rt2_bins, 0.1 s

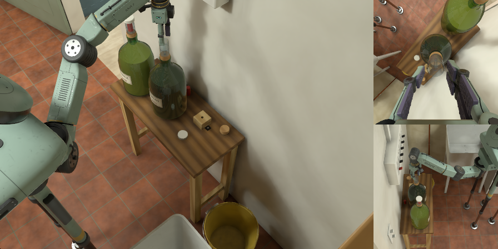R 809 22 444, 0 0 -100, 87 50 -1, 46. Base. Camera 36 -724 1365, 44 37 -82, 62 -78 -1

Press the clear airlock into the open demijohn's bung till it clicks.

0 128 128 128 128 128 128 208 128 128 128
